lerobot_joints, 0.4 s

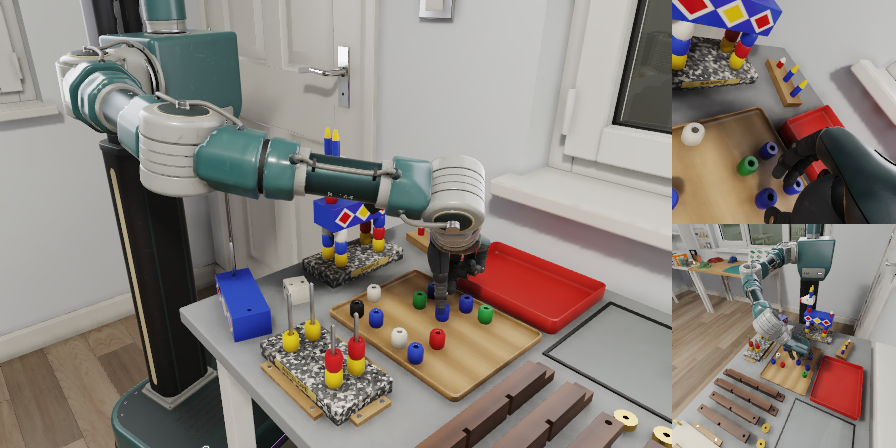R joints 85 19 -95 51 128 -73 -82, 629 -11 52, 0 0 -100, -26 97 0, 27, tips 14 26 124, 24 68 126, 7 68 125, -10 40 66, -21 39 59. Torso joints 564. Camera 876 -627 457, -53 74 -41, 82 58 -1
{"j1.pos": 85.1, "j2.pos": 19.0, "j3.pos": -95.4, "j4.pos": 50.7, "j5.pos": 127.8, "j6.pos": -73.0, "j7.pos": -81.7, "grip.pos": 28, "thumb_x.pos": 14.4, "thumb_y.pos": 25.8, "thumb_z.pos": 124.2, "index_x.pos": 23.7, "index_y.pos": 68.0, "index_z.pos": 125.7, "middle_x.pos": 6.6, "middle_y.pos": 68.0, "middle_z.pos": 125.4, "ring_x.pos": -9.8, "ring_y.pos": 40.3, "ring_z.pos": 65.9, "little_x.pos": -21.0, "little_y.pos": 38.6, "little_z.pos": 59.5, "t1.pos": 564.4}

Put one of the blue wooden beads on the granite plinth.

{"j1.pos": 83.9, "j2.pos": 19.3, "j3.pos": -94.9, "j4.pos": 50.6, "j5.pos": 127.5, "j6.pos": -72.1, "j7.pos": -82.8, "grip.pos": 27, "thumb_x.pos": 15.0, "thumb_y.pos": 26.7, "thumb_z.pos": 124.2, "index_x.pos": 23.7, "index_y.pos": 66.0, "index_z.pos": 125.7, "middle_x.pos": 6.6, "middle_y.pos": 66.5, "middle_z.pos": 125.4, "ring_x.pos": -9.8, "ring_y.pos": 40.3, "ring_z.pos": 66.0, "little_x.pos": -20.7, "little_y.pos": 38.7, "little_z.pos": 59.5, "t1.pos": 564.4}
